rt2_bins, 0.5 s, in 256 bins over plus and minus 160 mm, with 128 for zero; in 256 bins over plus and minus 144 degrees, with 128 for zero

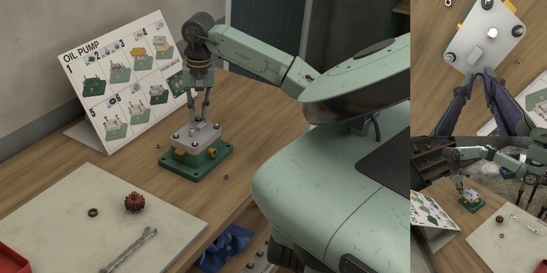R 725 -171 111, 0 0 -100, 64 77 0, 19. Base. Camera -154 598 848, 61 -55 -57, -67 -75 1

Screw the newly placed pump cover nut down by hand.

0 128 128 128 128 128 128 255 128 128 128
